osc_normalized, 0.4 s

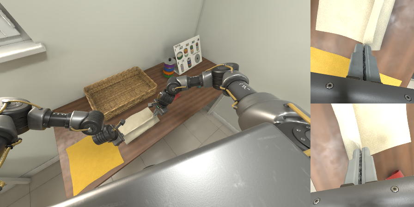R 500 -150 113, 11 32 -94, 95 25 19, 2. L 417 105 112, 28 -18 -94, -91 -36 -20, 2. Base. Camera 121 -21 786, 56 -19 -81, -32 -95 0

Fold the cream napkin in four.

[0.126, 0.032, -0.110, 0.015, 0.095, 0.023, 0.94, 0.132, 0.043, -0.109, -0.082, 0.069, -0.023, 0.94, 0.000, 0.000, 0.000]
